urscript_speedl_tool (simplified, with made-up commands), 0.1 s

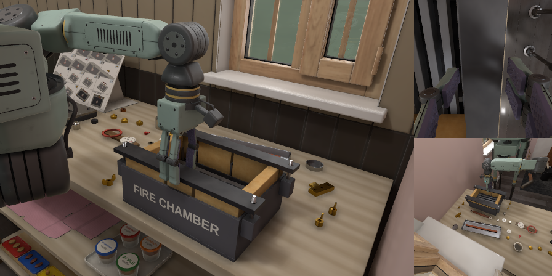R -35 321 567, 0 100 0, -58 0 -82, 55. Base. Camera 463, 2 41 91, 100 -6 0

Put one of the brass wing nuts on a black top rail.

speedl(in_tool([0.000, -0.001, -0.085, -0.01, 0.00, -0.04]), a=5)
rq_move(139)
set_base([0.000, 0.000, 0.00])
